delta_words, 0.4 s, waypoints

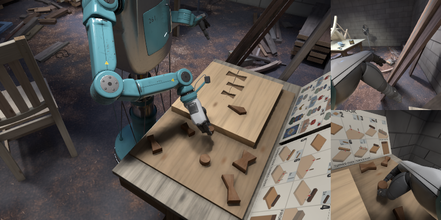R 165 710 609, 52 85 -2, -3 0 -100, 14, tips 15 26 124, 15 65 126, 7 45 63. L 236 648 1284, 64 77 3, -11 12 -99, 96, tips 15 12 123, 21 -106 124, 4 -106 125. Base. Camera 793, 0 70 71, 100 1 0

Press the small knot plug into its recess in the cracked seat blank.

R left 3 up 11 away 17 tipaway 0 close 13t501515496i502485496m500500499 L right 0 B500500500
